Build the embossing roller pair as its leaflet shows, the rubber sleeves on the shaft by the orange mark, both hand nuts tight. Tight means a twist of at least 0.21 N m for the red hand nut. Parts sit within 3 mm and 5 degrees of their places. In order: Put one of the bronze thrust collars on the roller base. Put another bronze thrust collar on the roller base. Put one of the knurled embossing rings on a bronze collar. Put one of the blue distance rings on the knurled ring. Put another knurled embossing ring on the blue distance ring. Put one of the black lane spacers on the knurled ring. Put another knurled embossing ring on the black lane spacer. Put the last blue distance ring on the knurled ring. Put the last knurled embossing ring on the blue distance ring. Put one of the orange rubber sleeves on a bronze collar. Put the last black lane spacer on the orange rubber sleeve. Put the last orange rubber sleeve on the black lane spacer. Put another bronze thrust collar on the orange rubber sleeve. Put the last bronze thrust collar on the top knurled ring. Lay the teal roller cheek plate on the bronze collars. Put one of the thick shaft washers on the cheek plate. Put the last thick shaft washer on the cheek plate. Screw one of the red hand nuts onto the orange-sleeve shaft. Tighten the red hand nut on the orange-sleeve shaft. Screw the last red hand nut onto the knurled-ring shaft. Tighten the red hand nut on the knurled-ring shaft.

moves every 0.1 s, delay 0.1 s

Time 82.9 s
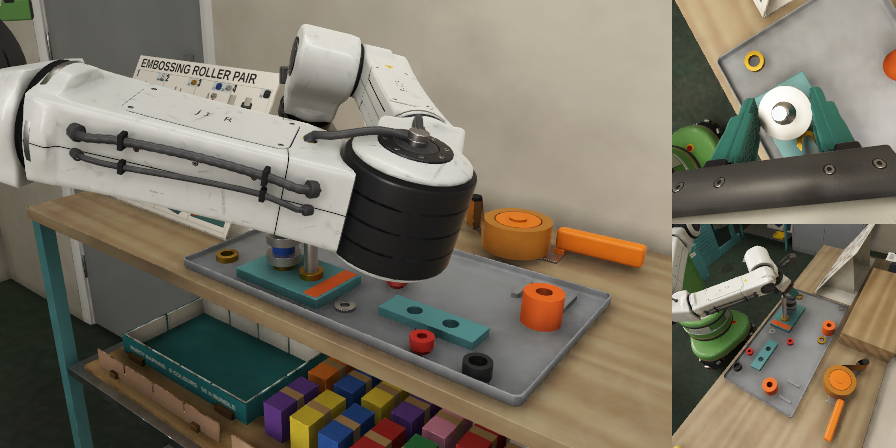C521 R481571471473584547587500550051e511537364

hold
hold
hold
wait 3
R500486500
R501473501
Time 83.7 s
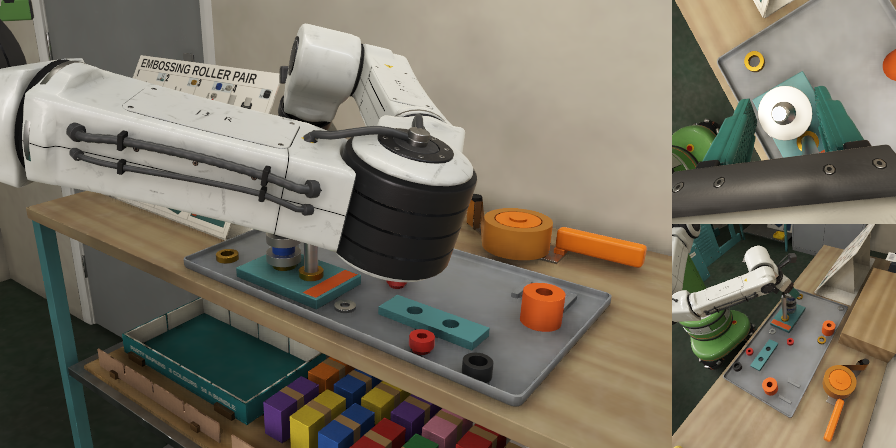C521 R481571471473584547587500550059e512536364

R509466509500501500500
R519468519500503500500
R530480530500504500500
R538496537500504500500
R541512540500504500500
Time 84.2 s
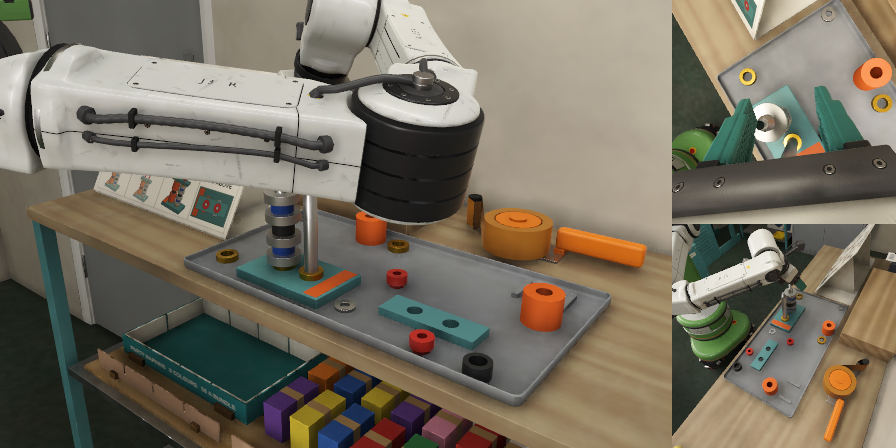C521 R490557480475584548589500546059e514527374

R539523538500505499504
R536533535500506499500
R533540532501505499500
R528547527501505500500
R522549521500505500500
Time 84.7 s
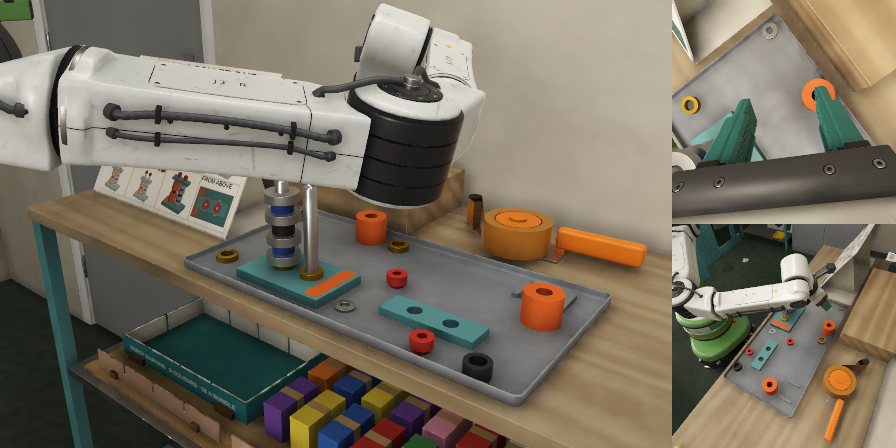C521 R508570497478584550592501539059e513532387

R515543514500503499500
R508533508500502499500
R504519503
hold
hold
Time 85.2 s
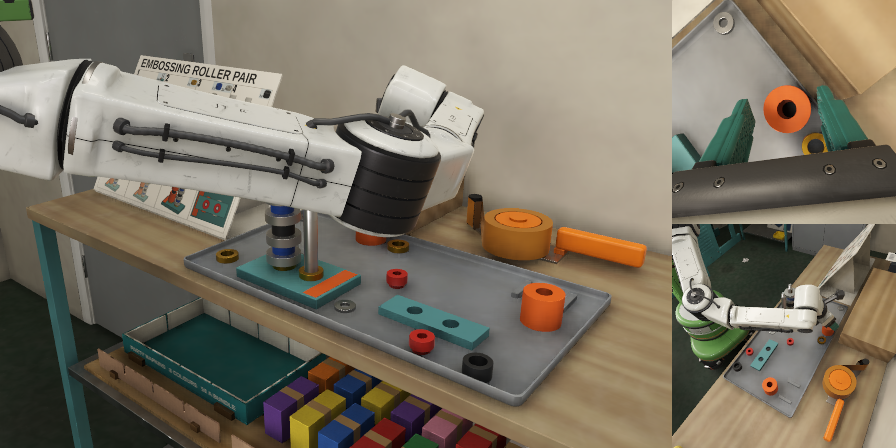C521 R516589504481584551594501535063e510541394

hold
R500510500
R500519500
R499519500
R499512500
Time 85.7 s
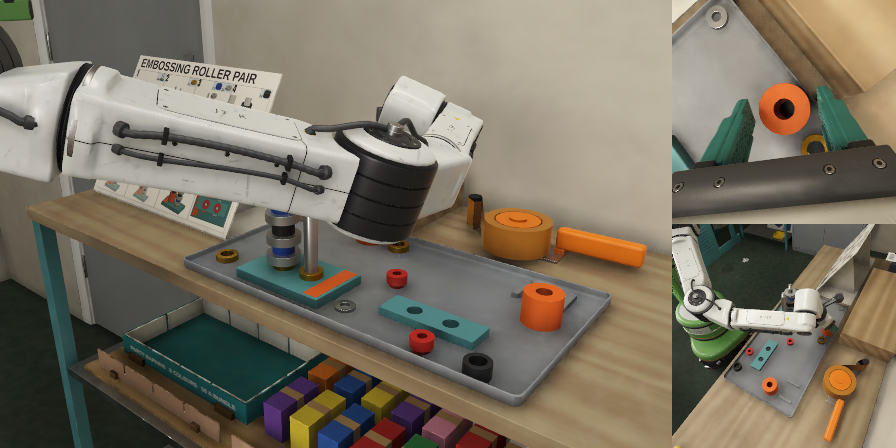C521 R516594504481584551594500534063e509544394

R499506500
R500502500
hold
R500500499500500500477
hold
R500499500
hold
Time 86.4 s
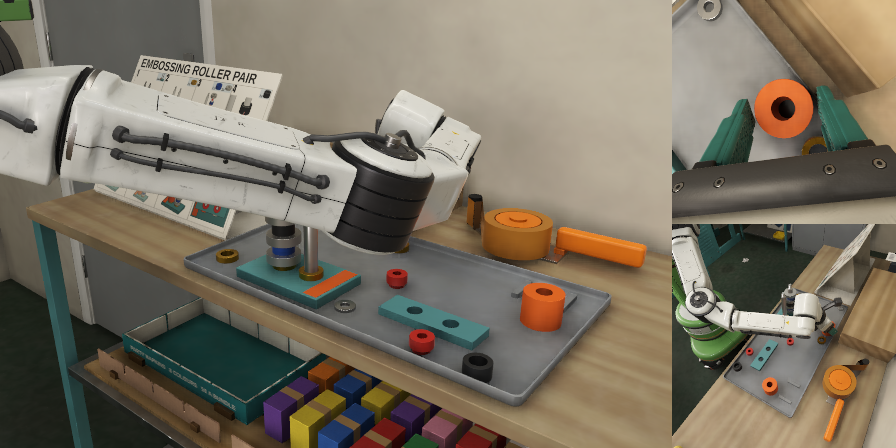C521 R516596504481584551594500534063e508545394

hold
hold
hold
hold
R499488499
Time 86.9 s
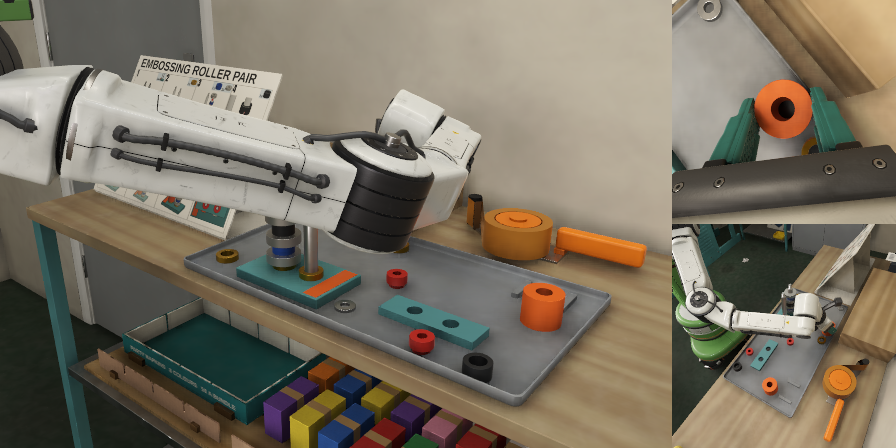C521 R516596504481584551594500535051e508545394

R498476496500499500500
R494463488501497500500
R489456479500494500500
R486452473500492500500
R483452470500491500500e507483476
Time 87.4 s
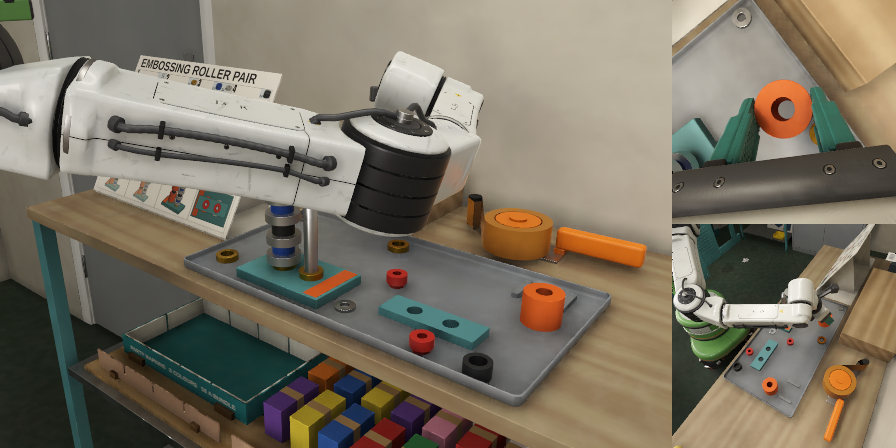C521 R512580498479584550592500540051e511539389

R482454467500490500500
R480457465500490501500
R479460462500490501500
R478463460499490500500
R476469457499491500500
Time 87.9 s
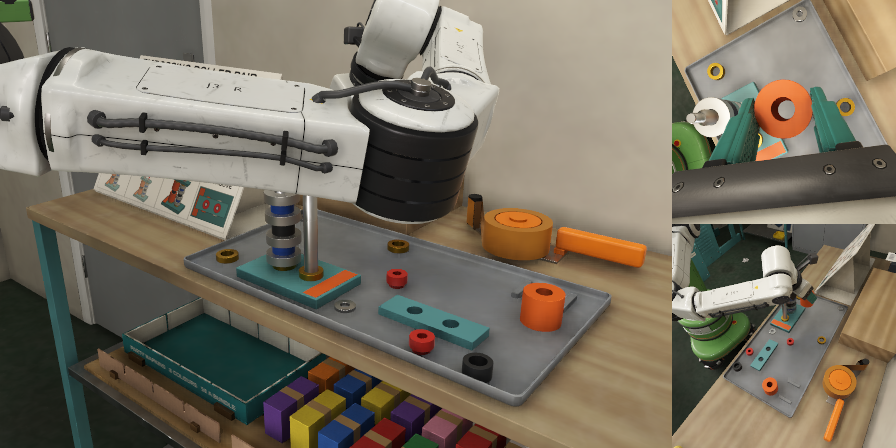C521 R501556478470584545583499556051e514528372

R475476456500492501500
R479487462500493501500
R485496473
R492500486
R497500494500499501500
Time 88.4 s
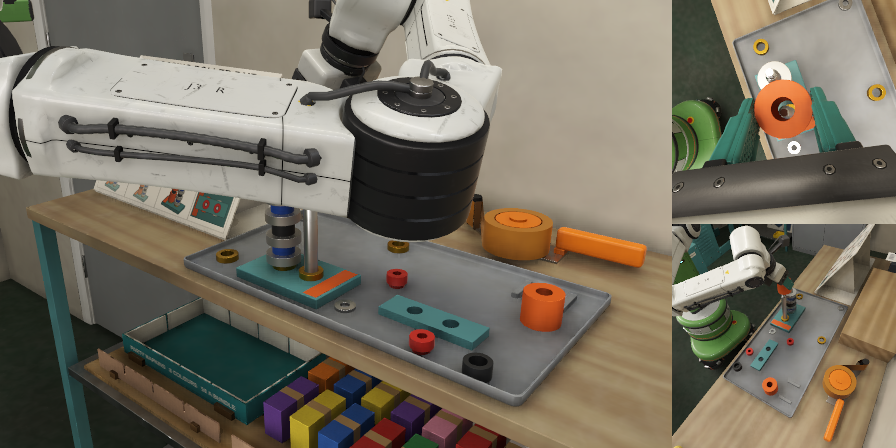C521 R492550462466584542578500563051e513528360

R499500499
hold
hold
R500507500
R500514500
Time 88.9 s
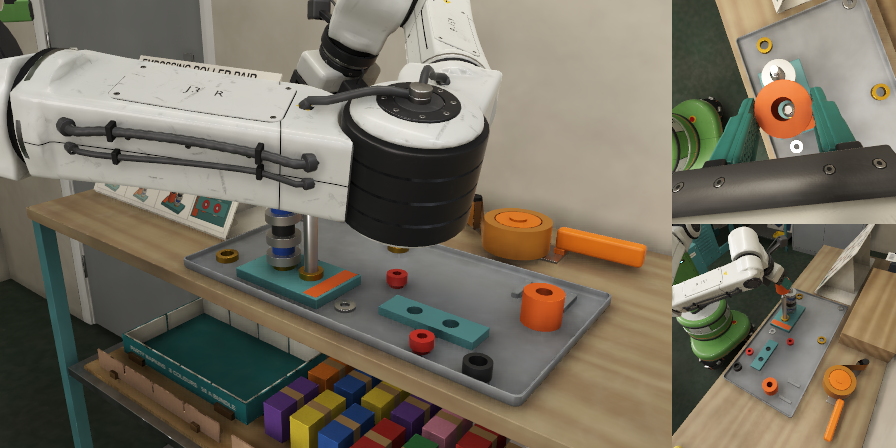C521 R491550461465584542577500564051e512528359

R500518500
R500517500
R500518500
R500519500
R500522499
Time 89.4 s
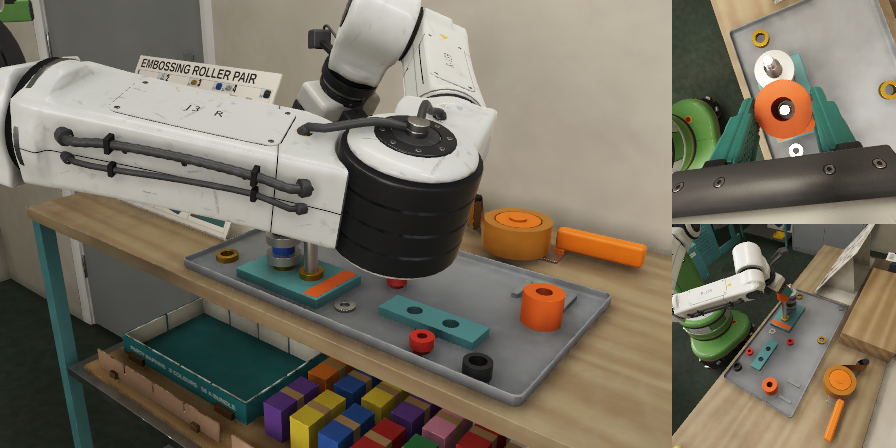C521 R491560461465584542577500564051e511535358

R500528500
R500532500
R500535500
R500536500
R500535500
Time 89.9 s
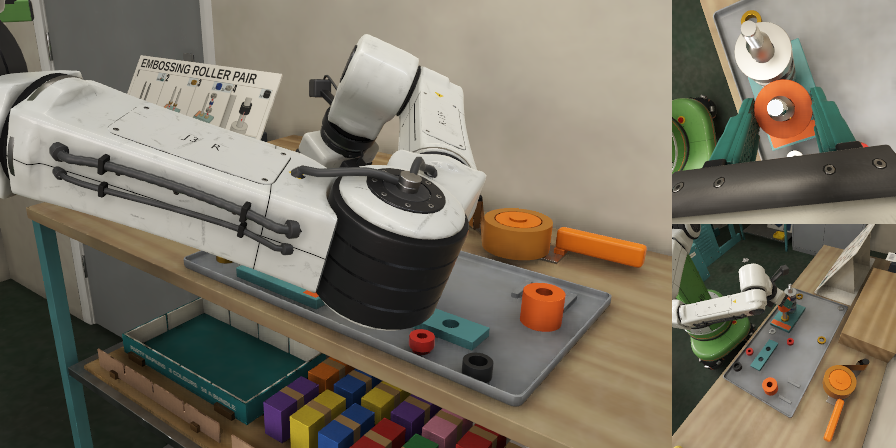C521 R491578461465584542577500564051e508545356

R500530500500500499500
R500523500
R500515500
R500510500500500500514
R500504500500500500508
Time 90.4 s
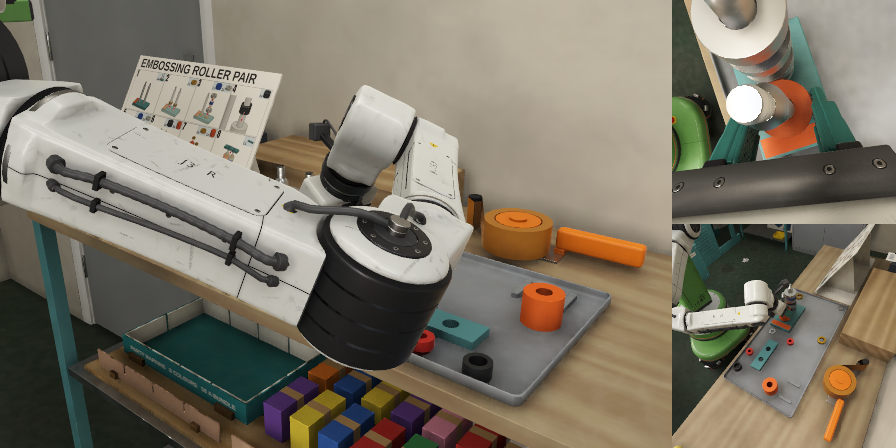C521 R491589461465584542577500564051e506551355

R500501500
hold
hold
hold
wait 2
R505491493
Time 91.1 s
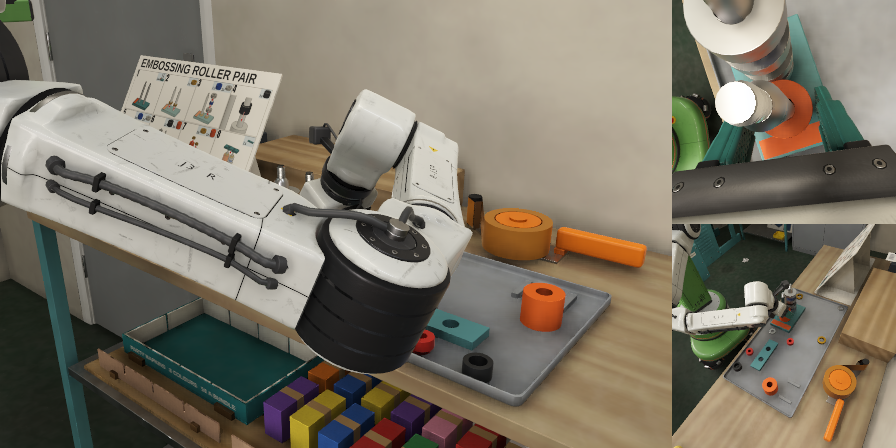C521 R491590462465584542577500564059e506551355

R512484486500502500500
R522484476500510500500
R529490468500518500495
R534495462500525500500e481502454
R535498461500529500500e477504454
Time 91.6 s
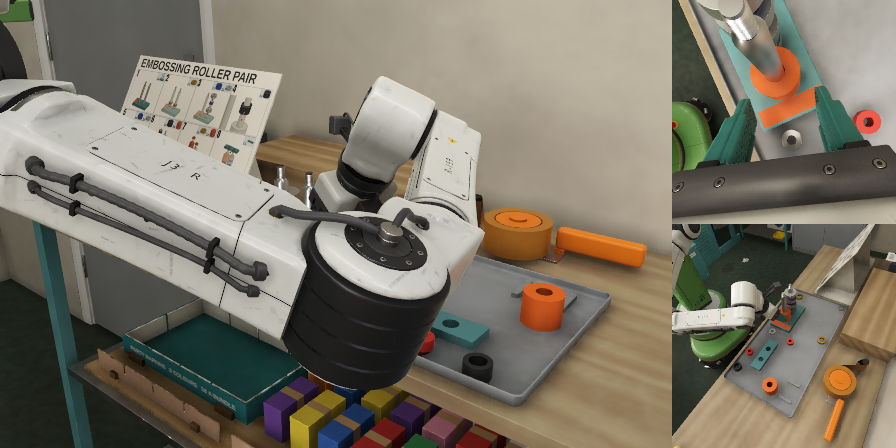C521 R501584450474584548587500549059e501548339

R534500463500530500500
R533500464500531500491
R532501465500531500500
R532502465500531500500
R532503466500531500500
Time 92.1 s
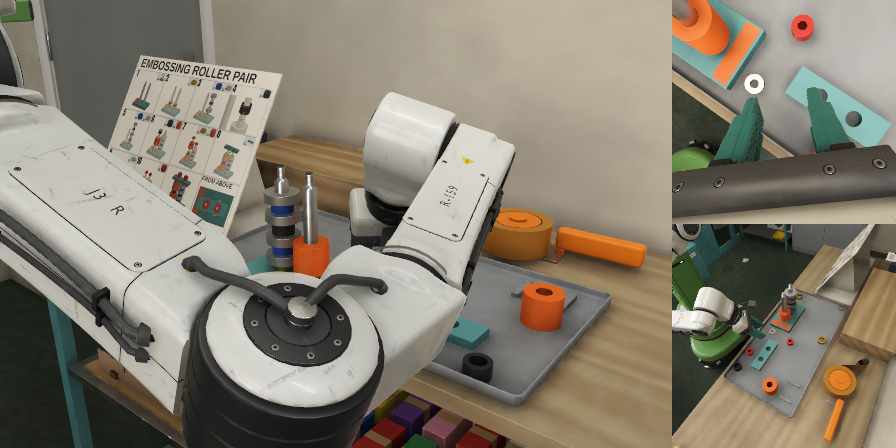C521 R519584430503584555600500494045e488549320

R533503464499531500500
R536504462499530500500e483502483
R537505461500529500500
R531506467500523500500
R522505475500515500500
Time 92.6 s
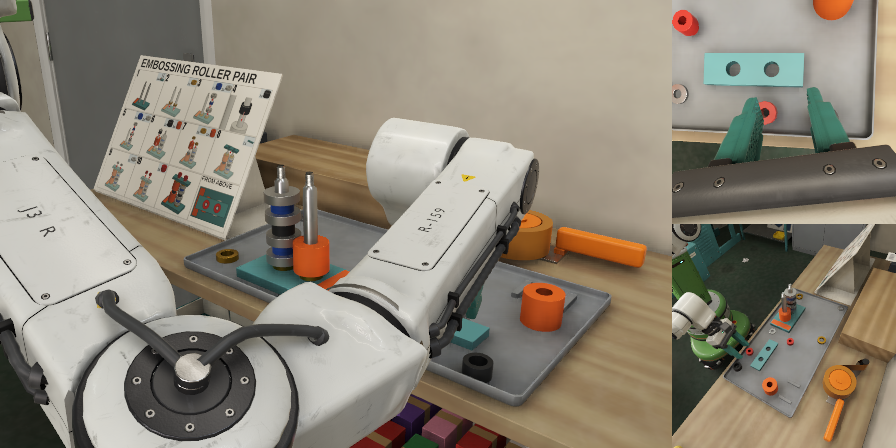C521 R535586412529584546585500447045e481550312

R512503487500507500500
hold
R500500500
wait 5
R499500501
hold
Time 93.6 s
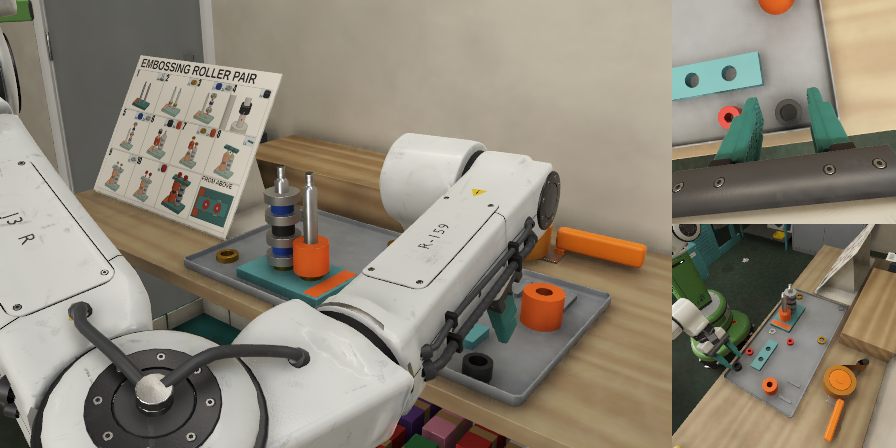C521 R541588405535584542577500436045e478550311

hold
hold
R500511500
R500522499
R500526499
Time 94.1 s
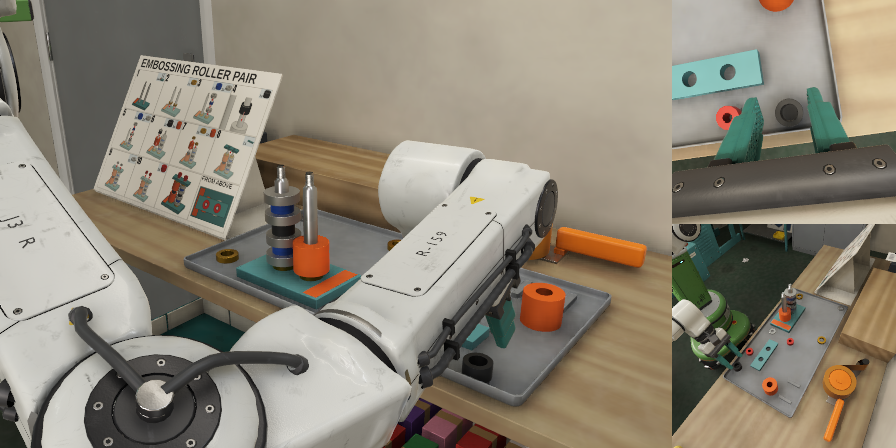C521 R541592406535584542577500436045e477552311

R500524499
R500518500
R500511500
R500505500
hold
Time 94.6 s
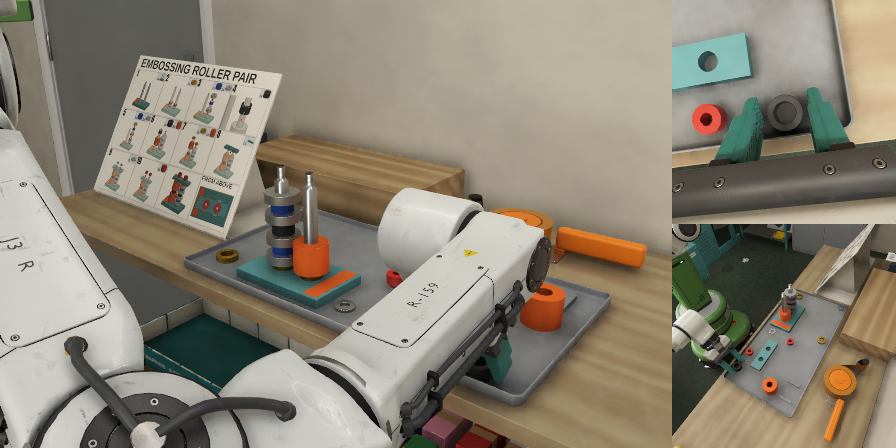C521 R541601406535584542577500436045e475557312

hold
R500499500499500500477
hold
R500499500500500500500
hold
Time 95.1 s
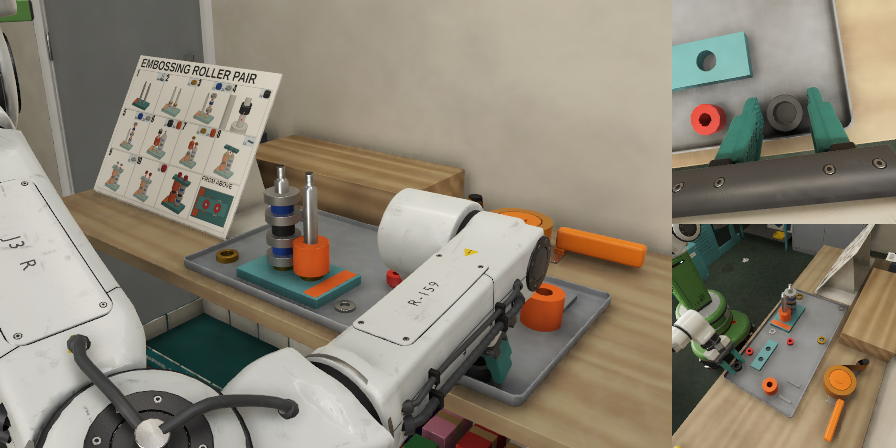C521 R541601405535584542577500436040e476556312

hold
hold
R499500500
hold
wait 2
R499489502500499500500
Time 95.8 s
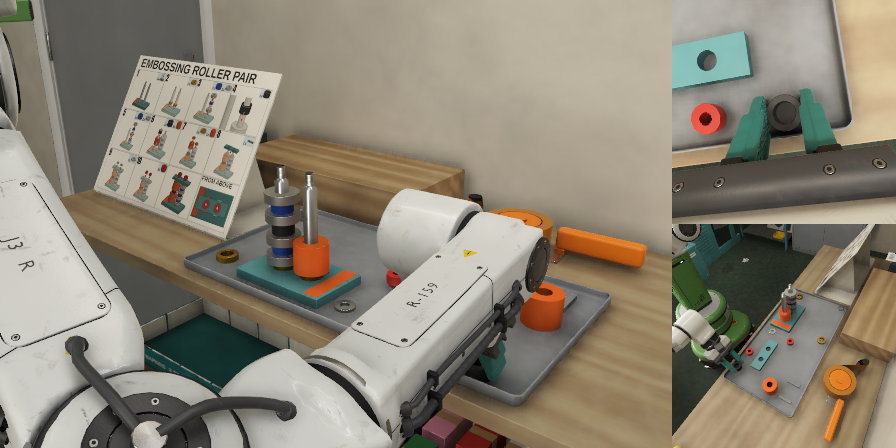C521 R541601405535584542577500436032e475556312

R495478505500496500500
R485469516500489500500
R475465528500482500500
R468463536500476500500
R465463538500471500500
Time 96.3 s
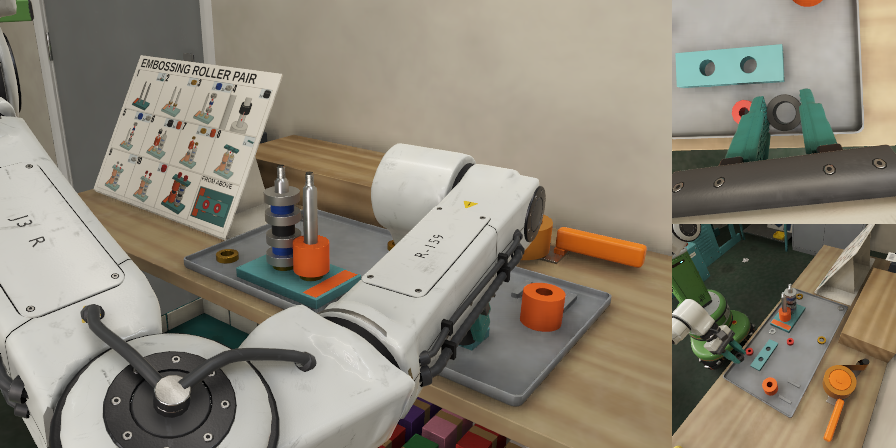C521 R535589412528584546585500448032e480550312

R464465539500469500500e525486520
R464467539501468500500
R464469539501467501500
R464470539500467501500
R463471540500468500500
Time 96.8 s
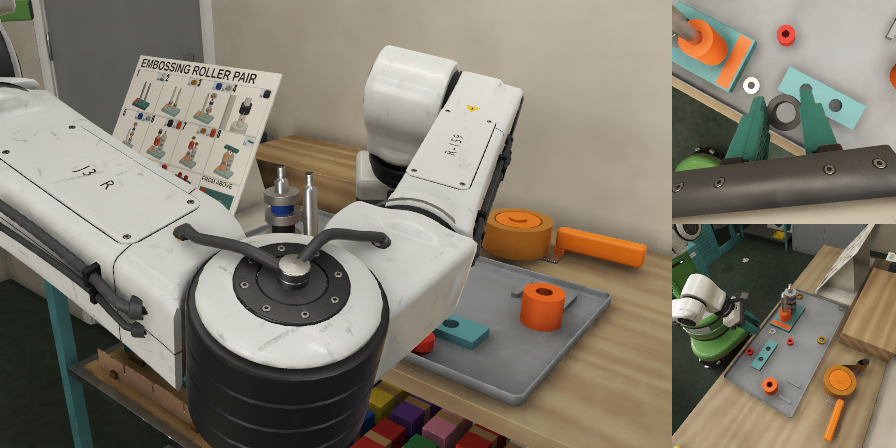C521 R515569435496584554600500508032e498539328

R463471541500468500500
R461473542500470500500
R461476542501474500500
R467484535501481500500
R476491526500487501500
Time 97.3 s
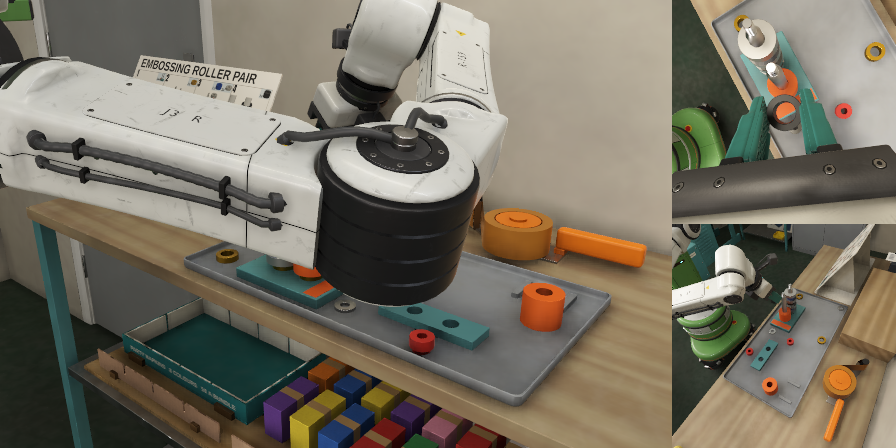C521 R495556457469584545582500557032e511531354

R487496514
R496499505500498500500
hold
R500500500
hold
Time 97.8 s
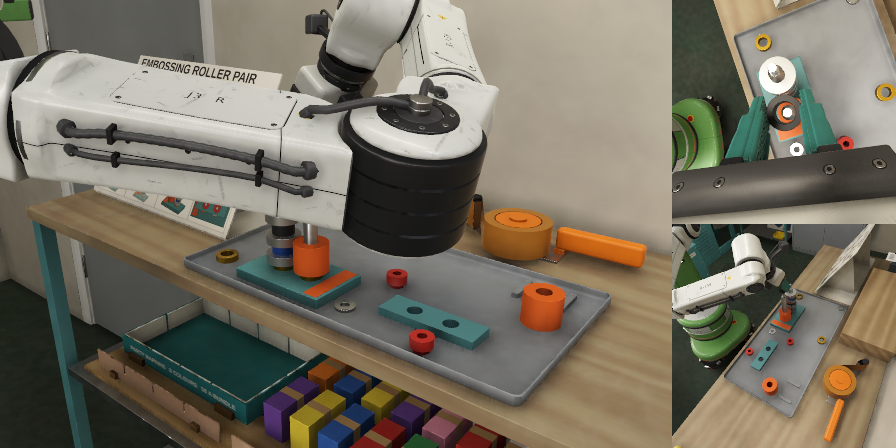C521 R491554462465584541577500564032e512530359

R500504500
R500512500
R500518500
R500519500
R500520500
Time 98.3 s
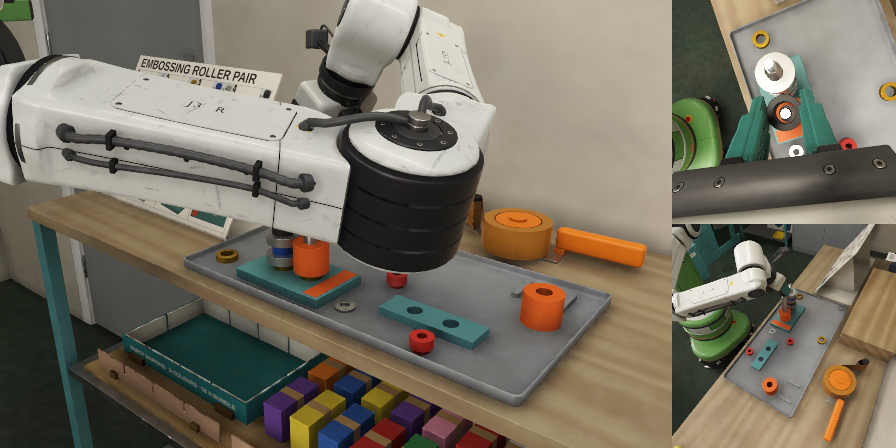C521 R491561462465584542577500564032e511534358

R500521499
R500525500
R500532501
R500533500
R499531500
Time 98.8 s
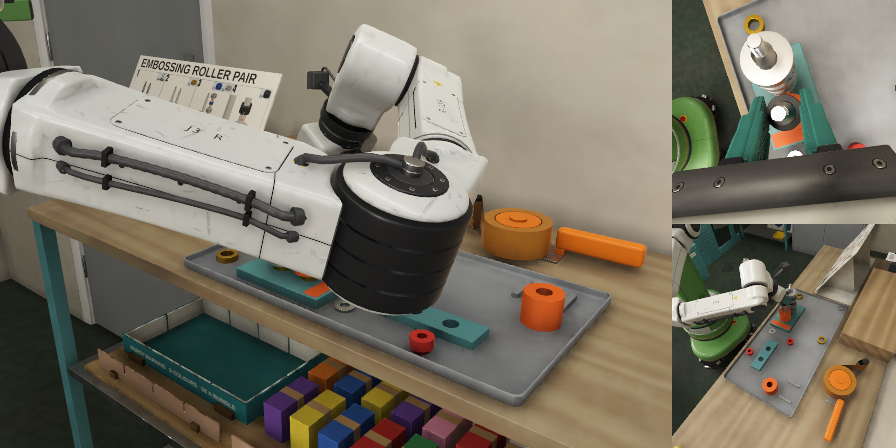C521 R491574462465584541577501564032e510540357

R499524500
R500516500
R500509500501500500514
R500503500501500500509
hold
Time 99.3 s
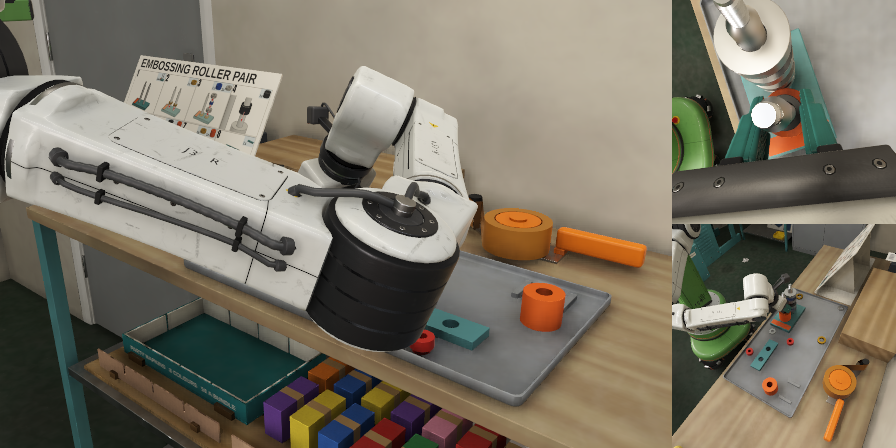C521 R491583462465584542577500564032e507547356

hold
hold
hold
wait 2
R505492494
R512485488500501500500
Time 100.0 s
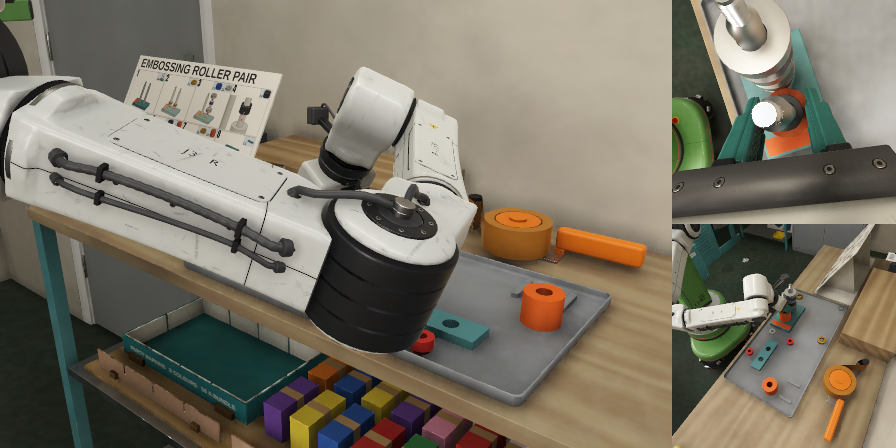C521 R491582461465584542577500564041e507547355

R524486485500504500500
R535493484499507500505
R546499483499510500500
R553503482500513500517
R556506482500516500500
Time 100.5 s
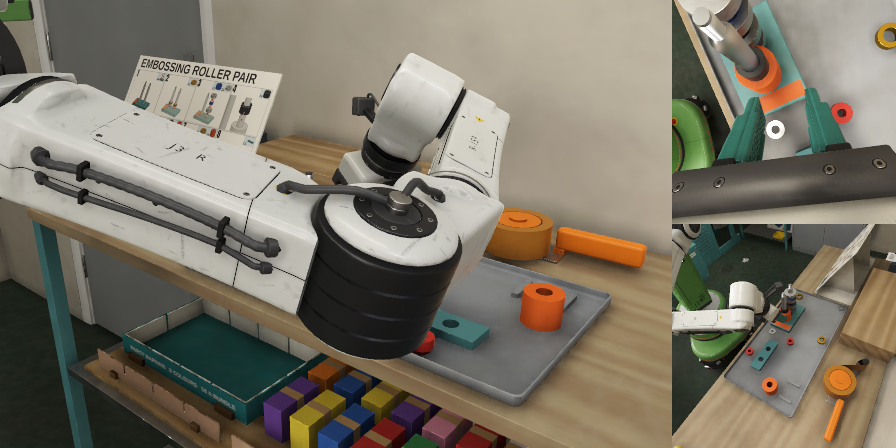C521 R511579452471584546585500552043e506544347

R557507483500517500519
R557508483500518499500e496503491
R557509483500518499500
R556509484500518500500
R557509484500517500500
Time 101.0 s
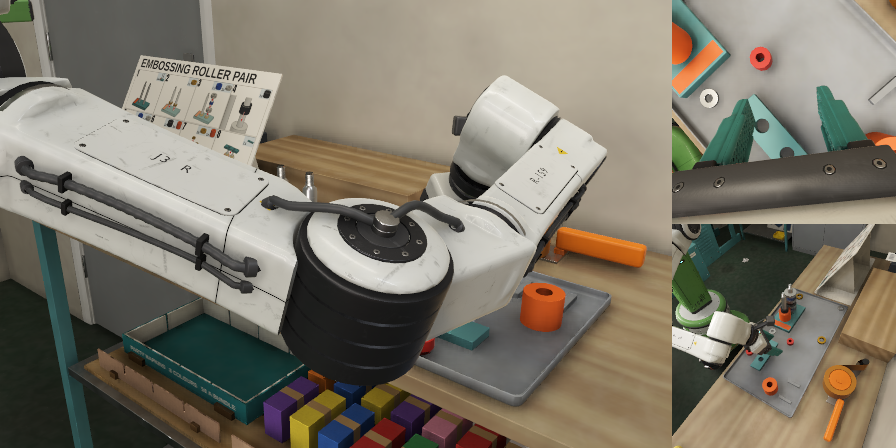C521 R541583443487584553597501523062e504544343

R556510484500516499500
R554510485500514499500
R544509488500510499500
R531507492500507499500
R516504496
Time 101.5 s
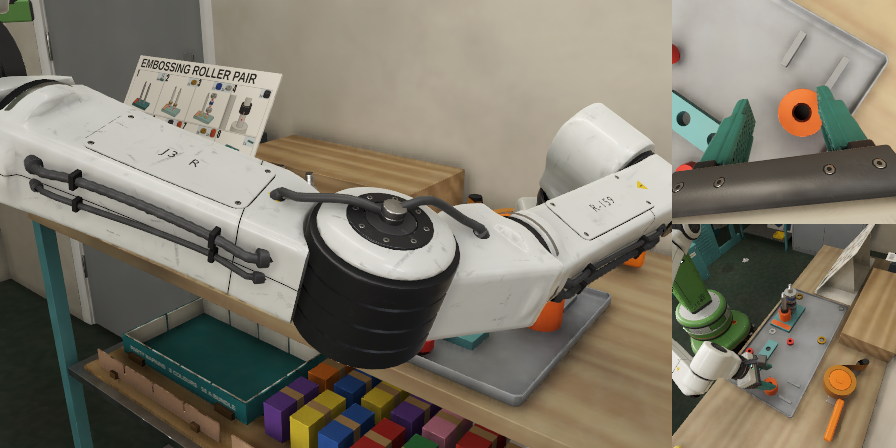C521 R566588435499584555600500501062e506544347

hold
hold
hold
hold
R499510500
R499519499
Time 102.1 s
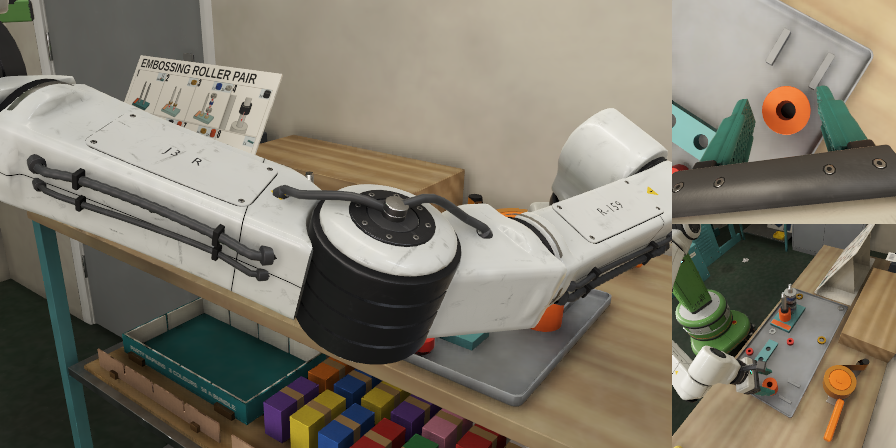C521 R567589435500584555600500500062e506544348

R500519500
R500512500
R500506500
hold
R500499500
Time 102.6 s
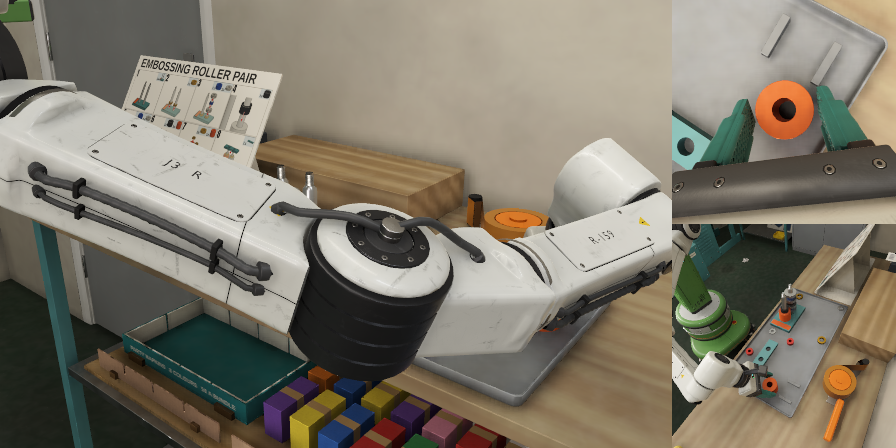C521 R567596435500584555600500500062e505548348

R499499500500500500478
hold
R500500500
hold
hold
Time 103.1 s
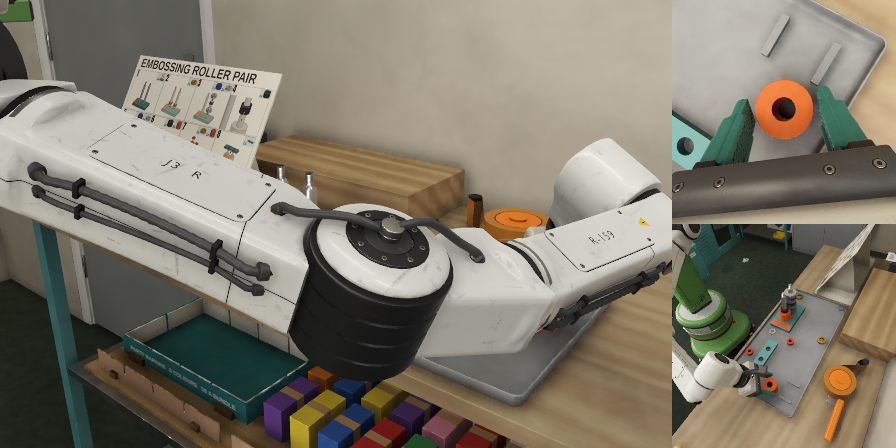C521 R567596435500584555600500500053e505548348

hold
hold
hold
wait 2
R499490500
R495479501500499500500
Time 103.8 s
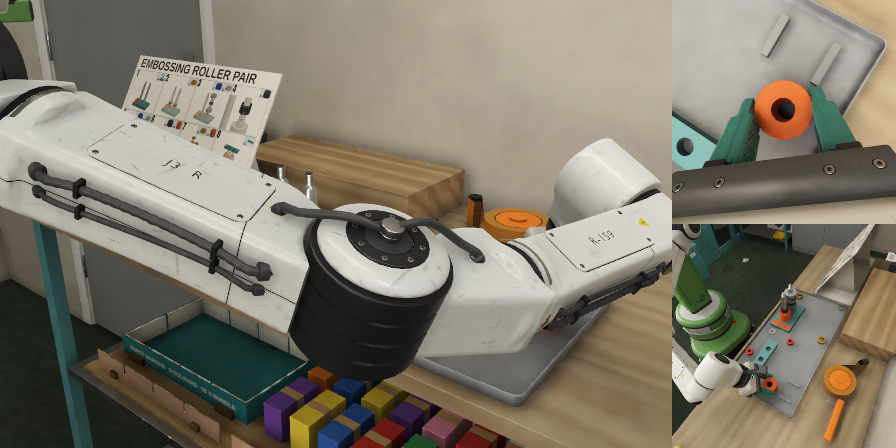C521 R567595435500584555600500500051e505547348

R483469505500496500500
R471466510500493500500
R461463513500490500500
R457464514500488501500
R454465515500486501500
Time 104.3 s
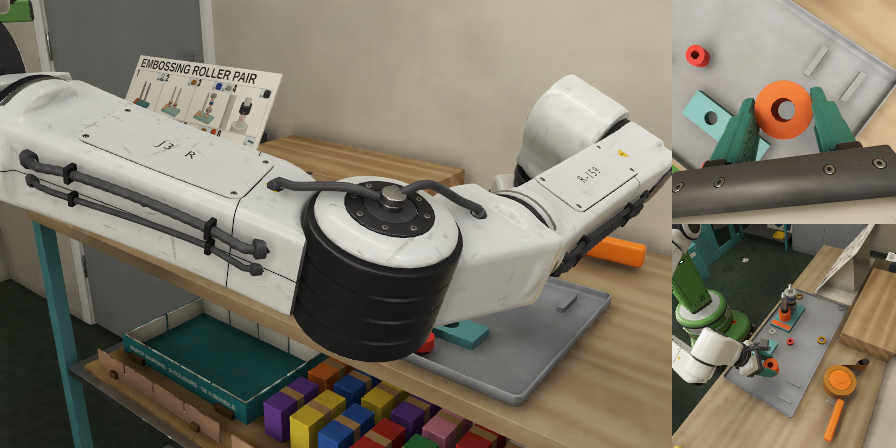C521 R551578440493584554599499514051e506540344

R453467516500485501500
R452467517500485501500
R451469517500485500500
R450470517500485500500
R450472517500485501500
